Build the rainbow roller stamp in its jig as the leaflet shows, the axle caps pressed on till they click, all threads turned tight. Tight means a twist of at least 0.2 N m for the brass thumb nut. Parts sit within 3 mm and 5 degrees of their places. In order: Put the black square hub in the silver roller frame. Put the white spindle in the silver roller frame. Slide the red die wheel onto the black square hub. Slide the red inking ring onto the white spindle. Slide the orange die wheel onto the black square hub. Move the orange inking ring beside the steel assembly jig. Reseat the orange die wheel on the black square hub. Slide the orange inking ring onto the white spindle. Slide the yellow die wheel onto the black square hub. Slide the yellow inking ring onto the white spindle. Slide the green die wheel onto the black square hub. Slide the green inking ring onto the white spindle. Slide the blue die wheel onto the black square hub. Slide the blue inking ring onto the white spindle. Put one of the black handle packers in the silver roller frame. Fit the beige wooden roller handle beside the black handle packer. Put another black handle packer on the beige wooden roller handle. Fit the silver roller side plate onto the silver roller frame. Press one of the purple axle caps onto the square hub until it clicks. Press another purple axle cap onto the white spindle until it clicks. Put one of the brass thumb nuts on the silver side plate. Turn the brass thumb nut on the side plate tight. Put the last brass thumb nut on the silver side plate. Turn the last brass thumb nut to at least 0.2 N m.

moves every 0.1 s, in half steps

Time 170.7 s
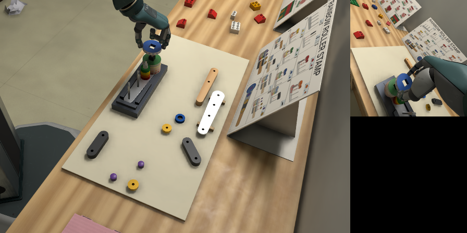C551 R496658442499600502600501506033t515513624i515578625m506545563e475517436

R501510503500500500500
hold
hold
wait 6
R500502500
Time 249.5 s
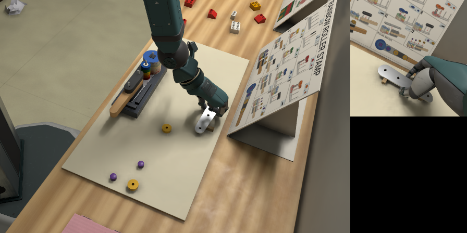C551 R542682406511597521587500451018t515523624i516568625m506544573e478550413

Rt501513497i501489497m500500497
Rt501513497m500500497
Rt501513497i501488497m500500497
Rm500500497
Rm500500497
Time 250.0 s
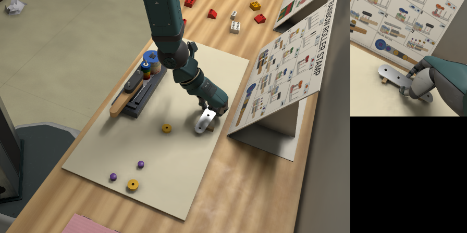C551 R542682406511597521587500451016t515525624i515568625m506544569e478550413

Rm500500497
hold
Rm500500497
hold
Rm500500497
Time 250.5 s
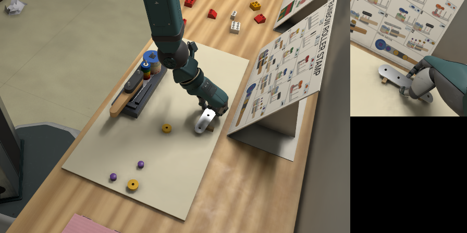C551 R542682406511597521587500451016t515525624i515568625m506544565e478550413

R498498499
R498488499m500501499
R500476500
R497460503
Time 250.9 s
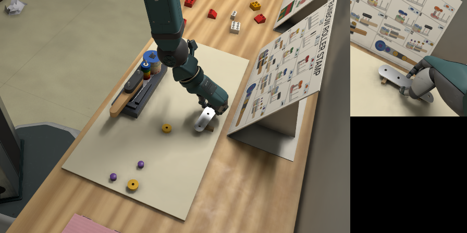C551 R542680406511597521587500451016t515525624i515568625m506544563e478547413

R484450507
R462452515
R438462527500498500500
R421472535500496500500
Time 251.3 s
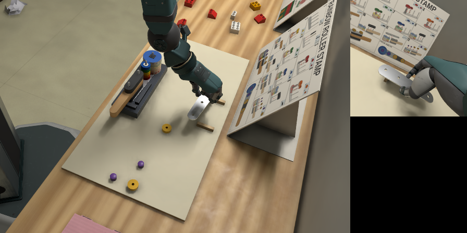C551 R534670409512597521588500452016t515525624i515568625m506545563e478535414

R411476539
R408476541502496501500
R408476541502496501500
R408478541500494500500
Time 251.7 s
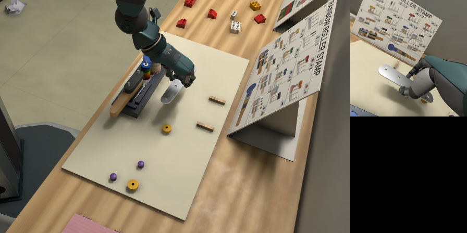C551 R514665417511597522589500454016t515525624i515568625m506545563e477527417

R409478539500494500500
R416480537502494501500
R428482534502494501500
R449486525
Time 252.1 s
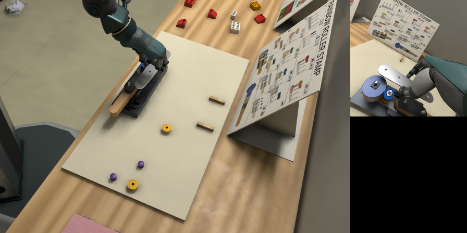C551 R496660425511597522591499458016t515525624i515568625m506545563e476523420

R468492515t500512497
R486498507
R494500504
hold
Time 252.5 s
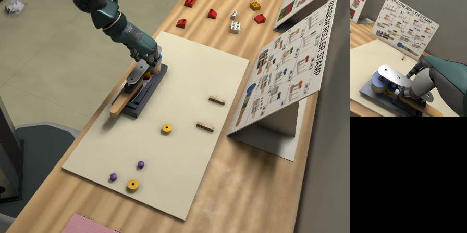C551 R492659427510597523591500459016t514525624i515568625m506545563e476523421

hold
hold
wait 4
R500502500
R497504501
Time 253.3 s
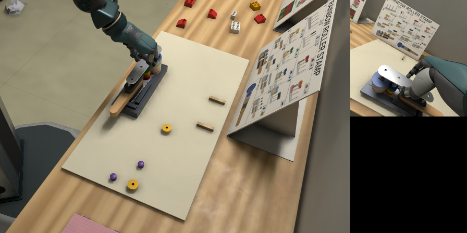C551 R492659427510597523591500459016t514525624i515568625m506545563e476523422

R495506502500498500500
R494508504
R494510504
R495510502
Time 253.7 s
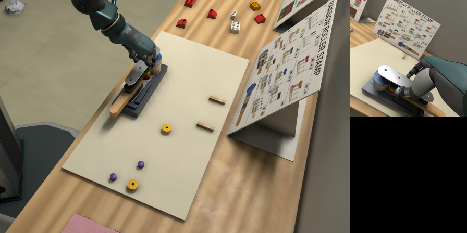C551 R491661427510597523591500459016t514525624i515568625m506545563e477525422

R497510501
R498510499
R500510500
R500512500
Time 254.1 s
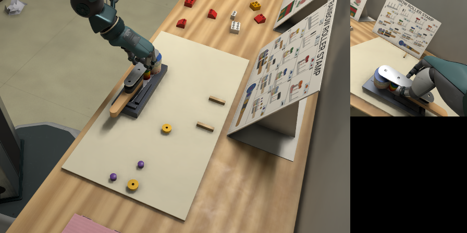C551 R490663427510597523591500459016t514525624i515568625m506545563e477527422

R500512500
R500510500
R500508500
hold
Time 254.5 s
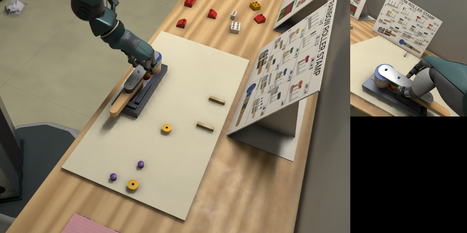C551 R490666427510597523591500459016t514525624i515568625m506545563e478530422

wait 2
Rt500509498i502491498
Rt500503500i501497500
Rt500499500i500501500
Rt500497500i499503500
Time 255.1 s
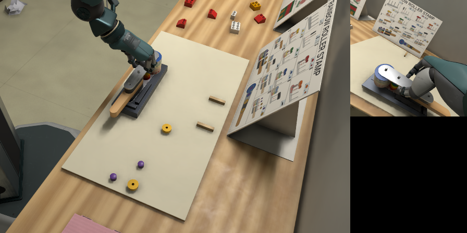C551 R490666427510597523591500459018t514523624i515569625m506545563e478530422

Rt500495500i499505500
Rt500494500i500506500m500499505
Rt501497500m500500506
Rm500500506
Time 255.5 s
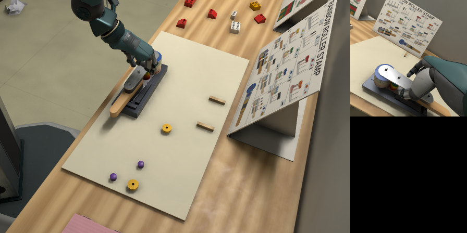C551 R490666428510597523591500459026t514518624i514575625m506544567e478530422

Rm500500506
hold
Rm500500503
hold
Rm500500501
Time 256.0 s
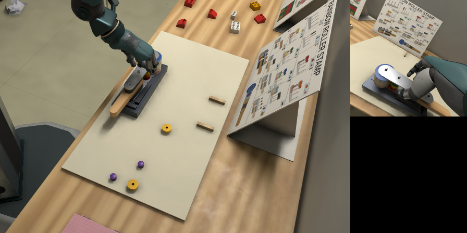C551 R490666428510597523591500459027t515518624i515576625m506544574e478530422

hold
hold
R500488500
R500474500
R499458497
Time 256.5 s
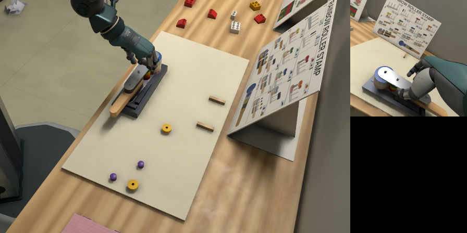C551 R490662427510597523591500459027t515518624i515576625m506544574e477527422

R500448494500502500500t500504500i500495500
R501456477499504502500
R503478456497506503500i500495500
R504502431492510503500t500503500i500496500
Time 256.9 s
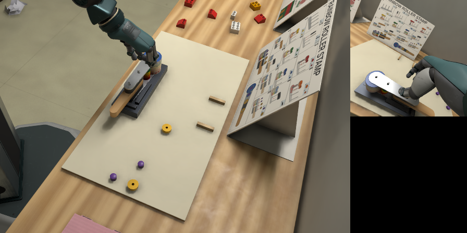C551 R491655421510597520590500456021t515522624i515571625m506544574e474517418

R505520413491512505500t500501500
R504530405491512505500t500506500i501493499m500500498
R505532403490512504500t500500501i500498499m500500501
R504532400491512505500t500505499i500494499m500500499
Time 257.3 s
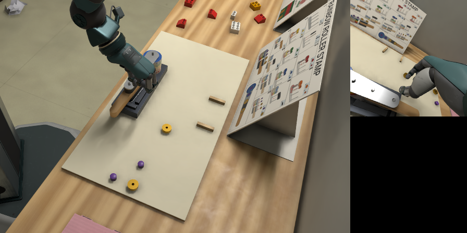C551 R492661401508599513585500448015t515525624i515566625m506543573e472521404

R504532398491510507500t500499500i500503501m500500501
R504532398491510507500i500503501m500500501
R504532398491508505500
R504532400490508504500
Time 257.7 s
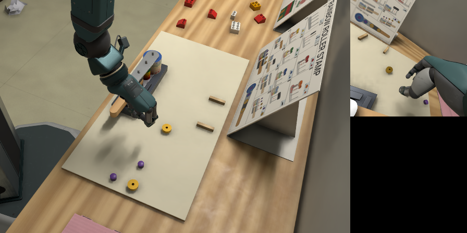C551 R493668380504600507582501442016t515525624i515569625m506543574e468527390

R503530402491506505500
R503528408491506505500
R502524419492504503500
R499518444494502504500
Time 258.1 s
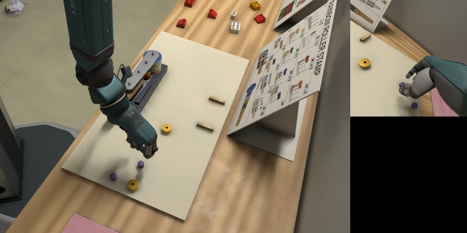C551 R494674362500600501580500439017t515524624i515569626m506543574e463533381

R499510465
R499504482
hold
hold
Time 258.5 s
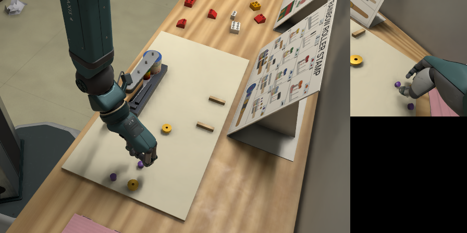C551 R494675358499600500579501439017t515524624i515569626m506543574e462535379

hold
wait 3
R500508500
R501516503
R503526503
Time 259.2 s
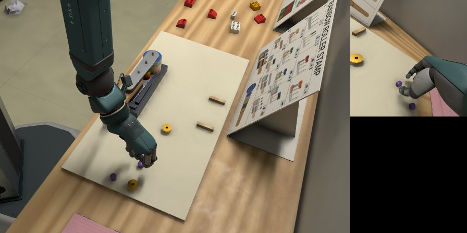C551 R494677359500600500579501439017t515524624i515569626m506543574e462536379

R504532506t500505500i500495500
R502530505500498500500
R503522503i500494500
R502510501t500504500i500494500
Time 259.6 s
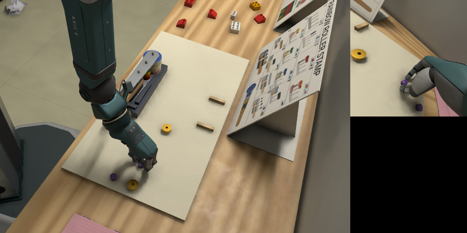C551 R495683360499600500580501440009t515529624i516563626m506543574e462542379

Ri500494500
Rt500503500i501494500
Rt500501500
Rt500503499i501496498m500500499
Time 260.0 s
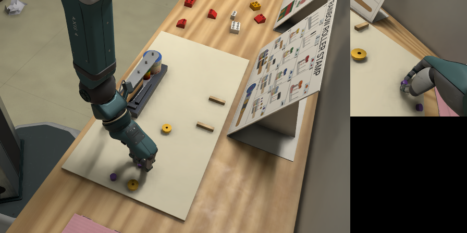C551 R495683360499600500580501440006t515530625i516559626m506543574e462542379

Rt501508498i501493497m500500497
Rt501511497i501490496
Ri501491497m500500497
Rm500500497
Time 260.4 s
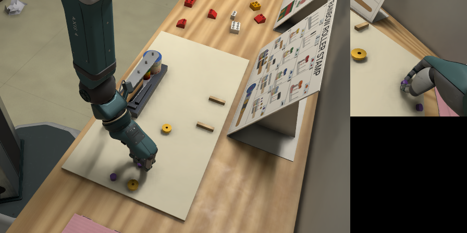C551 R495683360499600500580501440004t515532624i516558625m506544571e462542379

Rt501510497m500500497
R500498500t501513496i502488496m500500497
R500488500t502520493i503481492m500500497
R500474504t502522492i504478491m500500497
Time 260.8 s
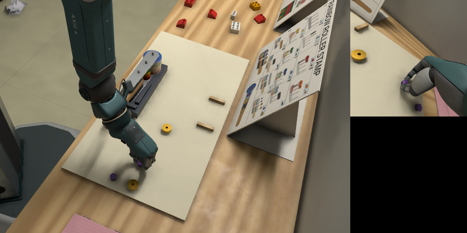C551 R495681360499600500580501440003t515533624i516558625m506544567e462541379

R501464520500496500500m500500497
R501460541500492500500t503522492m500500497
R502466570500486500500
R503470594500480500500m500501498
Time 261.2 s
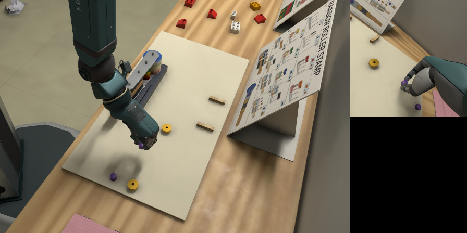C551 R495674371500600500584500446003t515532624i516557625m507544564e465534383

R506472608500476500500
R504472612500476500500
R504472612502474501500
R506472613502474501500
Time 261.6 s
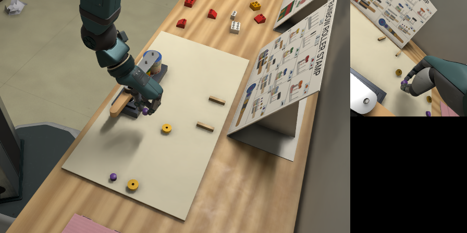C551 R495667393499600500593500463004t515533624i516557625m507545563e471527397

R506472614500472500500
R504472614500472500500
R506470614502470501500
R504472614502470501500
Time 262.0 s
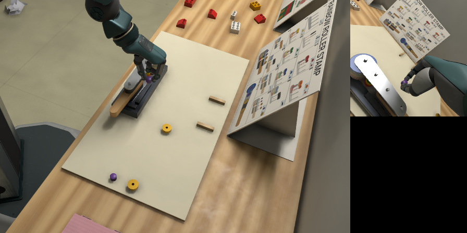C551 R496661417499600499599500484004t515533624i516557625m507545563e475521414

R504472614502470501500
R504472612502470501500
R503478600502474501500
R504486581501480498500
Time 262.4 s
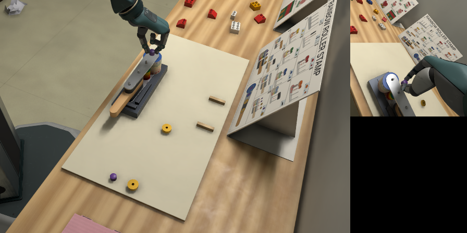C551 R497656438499600499600501504004t515533624i516557625m507545563e474515432

R502502553501488498500
R502514527502494501500
R500514511
hold
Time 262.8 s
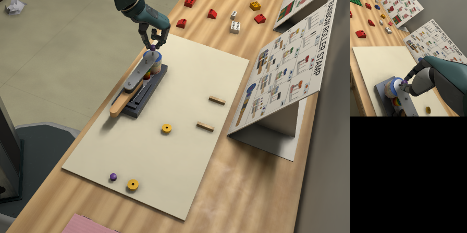C551 R497658443499600500600501508004t515533624i516557625m507545563e475517437

hold
Rt505523492
hold
hold
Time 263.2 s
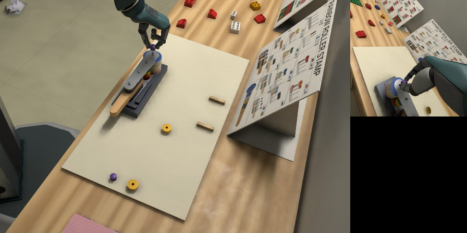C551 R497658443499600500600501508003t517533624i516558625m507545563e475517437

hold
Rt502522491
hold
hold
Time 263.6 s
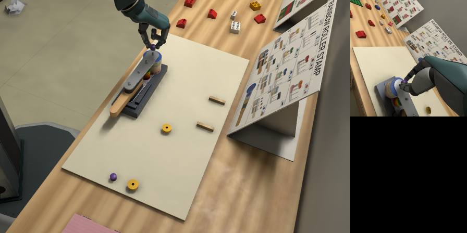C551 R497658443499600500600501508003t517533624i516558626m507545563e475517437

R500502500
R501504498
R501508498
R501510498
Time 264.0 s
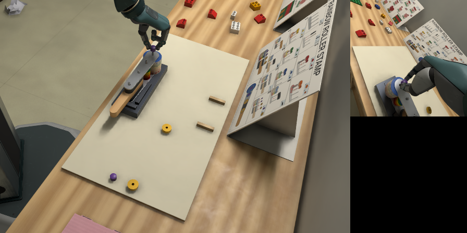C551 R497659443499600500600501508003t517533624i516558626m507545563e475518437

R500510500
R500510500
R502510501
R501510498
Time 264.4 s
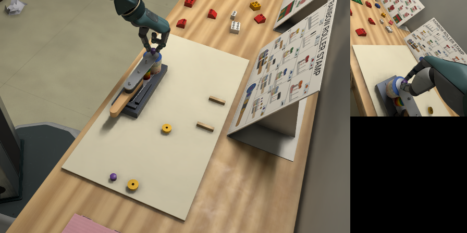C551 R498661443499600500600501508003t517533624i516558626m507545563e476520437

R500508500
hold
Rt501521492i504478490
R500500500
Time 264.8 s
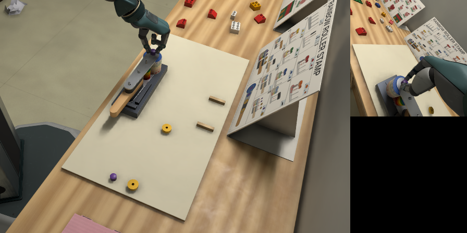C551 R497662443499600500600501508003t516533624i516558625m507545563e476521437

hold
R500502500t503526489i505474487
R500506500t503527489i505473487
R500508500i505473486
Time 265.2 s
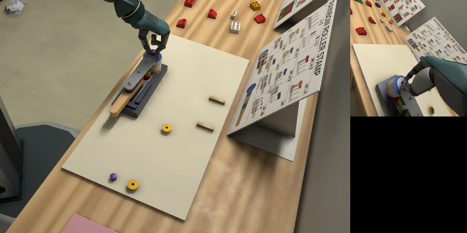C551 R497663443499600500600501508003t516533624i517557625m507545563e476522437

R500508500
R500510500
R500510500500500500500
hold
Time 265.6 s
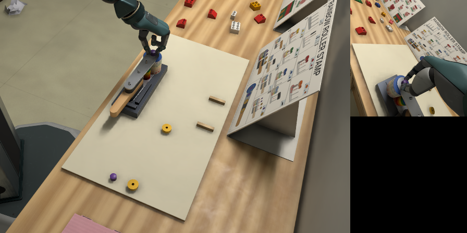C551 R498663443500600500600500508003t515533624i517557625m507545563e477522437

hold
R500504500
R500500500t503521492i503480491
R500498500t501507498i501493498
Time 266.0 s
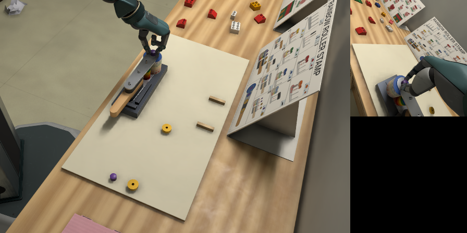C551 R498663443500600500600500508004t515532624i516557625m507545563e476522437

R500498500t500499500i500501500
R500498500t500497500i501503500
Rt500496500i500504500
R500498500t500494500i499508500m500498503
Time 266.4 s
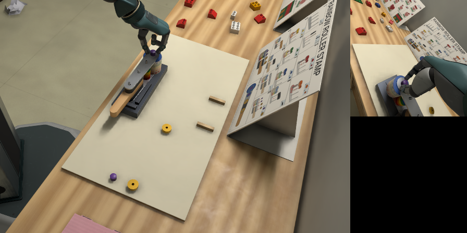C551 R498662443500600500600500508010t515528624i517561625m507545563e476522437

Rt500496500m500498505
Rt500499500m500499508
hold
Rm500500504
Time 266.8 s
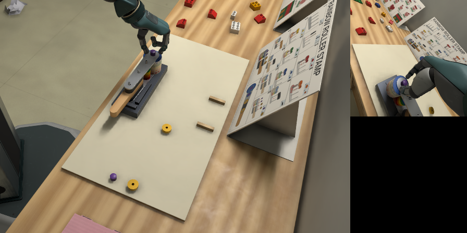C551 R498662443500600500600500508014t515526624i516567625m507543571e476522437

Rm500500502
R500498500m500500502
R500488500
R500474500m500501502
R499456497
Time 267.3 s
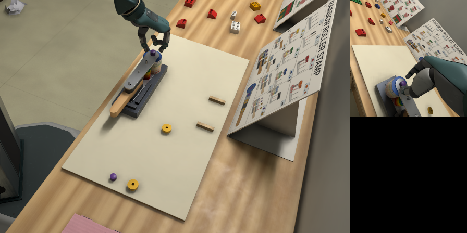C551 R498660443500600500600500508014t515526624i516567625m507543573e475519437

R497444490500502500500t500498500i499502500
R492458471500508500500
R489480448500514500500
R486504423500520500500
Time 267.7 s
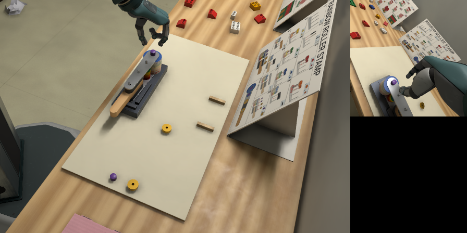C551 R496651437500600500600500503017t515525624i515569625m507544574e473510432

R482520406500526500500
R480526399500530500500
R479528397500530500500
R478528394498530499500
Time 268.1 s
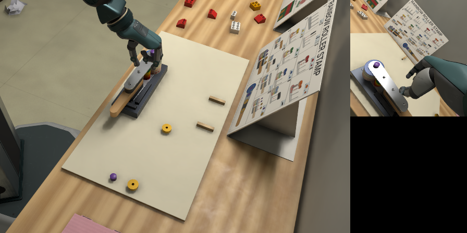C551 R492656417500600501598500482017t515524624i515569625m507544574e473516416

R478528394498530499500
R478528394500530500500
R478530394499530502500
R476528393497528501500
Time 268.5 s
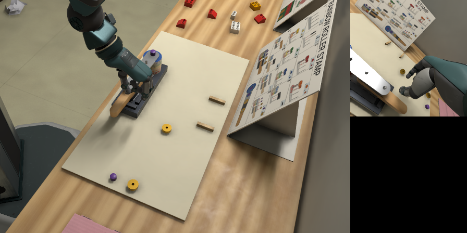C551 R488662396500600501592501461017t515524624i515569625m507544574e470522399

R476528393498528499500
R476528393498528499500
R478528394500526500500
R477526396499524502500
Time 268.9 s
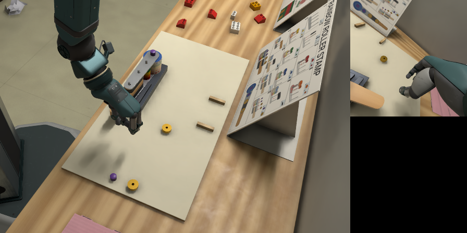C551 R483668374500600501582500443017t515524624i515569625m507544574e463528383

R475526397498524499500
R476526404498522499500
R481522415500518500500
R484514438500512500500
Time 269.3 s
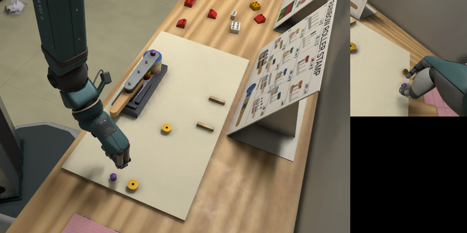C551 R479674354500600501572501430017t515524624i515569625m507544574e455533372

R490508461498508499500
R492504482
hold
hold
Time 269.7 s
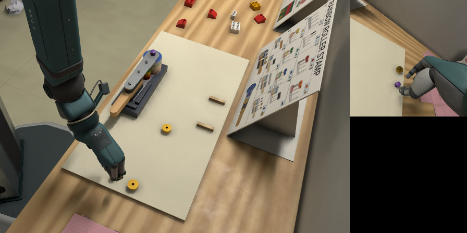C551 R478675349500600500569500428017t515524624i515569625m507544574e453534369

hold
R500500500
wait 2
R502508501
R502516501
R503526503502498501500
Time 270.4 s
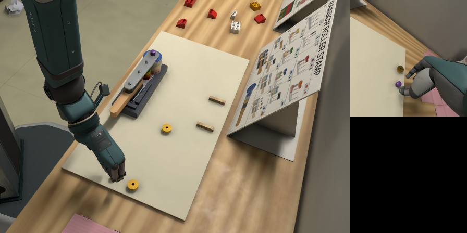C551 R478677349500600500569500428017t515524624i515569625m507544574e453536369

R504532506t500505500i500495500
R503530503
R503522503i500494500
R501510503t500503500i500494500
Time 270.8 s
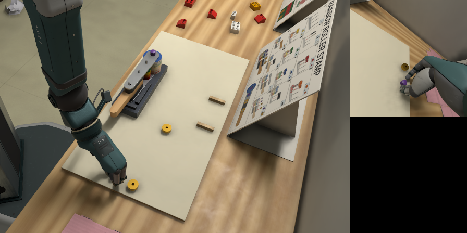C551 R479683350500600501570501428010t515529624i515564626m507544574e454542369

Rt501503500i501494500
Rt500503500i501494500
Rt500503500i501494500
Rt500501500i500497499
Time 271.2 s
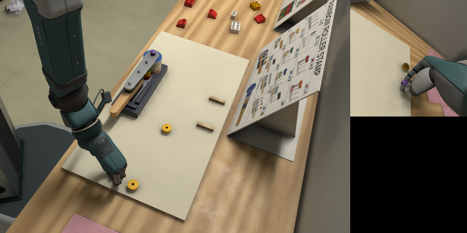C551 R479683350500600501570501428006t515531624i516559626m507544574e454542369

Rt501505498i501494497m500500498
Rt501510497i501491496m500500497
Rt501511497m500500497
Rm500500497
